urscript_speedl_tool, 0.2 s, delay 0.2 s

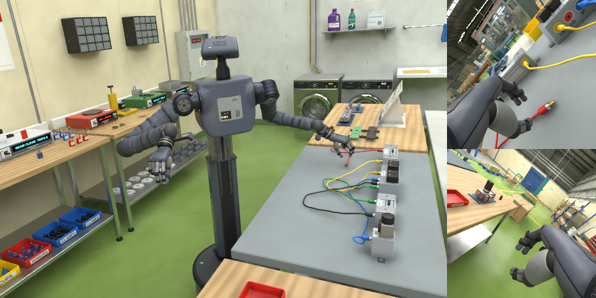R -267 535 1222, -3 94 -35, -19 -35 -92, 33, tips 15 23 125, 24 71 126, 6 71 125, -10 41 66, -21 39 60. L 616 721 1827, 32 95 1, -85 28 45, 32, tips 15 -23 124, 23 -71 126, 6 -70 125, -10 -40 66, -21 -39 60. Base. Camera 778, -3 33 94, 100 8 0

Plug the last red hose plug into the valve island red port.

speedl(in_tool([0.000, 0.000, 0.000, 0.00, 0.00, 0.00]), a=5) # right
rq_move(168) # right
set_thumb([0.000, 0.000, 0.000]) # right
set_index([0.000, 0.000, 0.000]) # right
set_middle([0.000, 0.000, 0.000]) # right
set_ring([0.000, 0.000, 0.000]) # right
set_little([0.000, 0.000, 0.000]) # right
speedl(in_tool([0.013, -0.001, 0.013, -0.11, 0.06, 0.00]), a=5) # left
rq_move(172) # left
set_thumb([0.000, -0.005, 0.001]) # left
set_index([0.001, 0.009, 0.002]) # left
set_middle([0.000, 0.005, 0.000]) # left
set_ring([0.000, 0.000, 0.000]) # left
set_little([0.000, 0.000, 0.000]) # left
set_base([0.000, 0.000, 0.00])
